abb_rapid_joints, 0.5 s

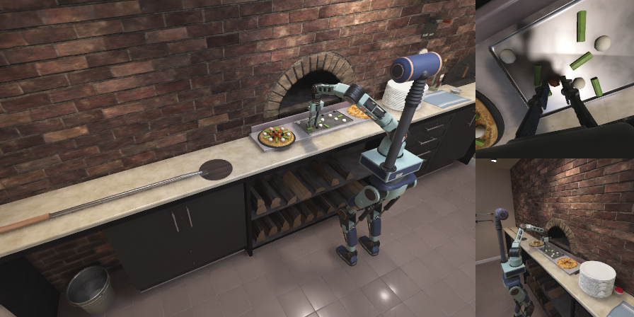R joints -59 49 -60 84 43 72 1, 543 212 29, 0 0 -100, -12 -99 0, 30. Torso joints 406. Base. Camera -863 1353 1030, 75 -28 -60, -38 -92 -5
MoveAbsJ [-58.5,49.1,-59.6,84.3,43.2,71.7,1.0], vmax, fine, tool0;
g_MoveTo 30.2;
Set_torso [406.3];
Set_base [0.0,0.0,0.0];

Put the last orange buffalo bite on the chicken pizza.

MoveAbsJ [-58.4,49.2,-59.6,84.2,43.2,71.8,1.0], vmax, fine, tool0;
g_MoveTo 16.4;
Set_base [0.0,0.1,0.0];
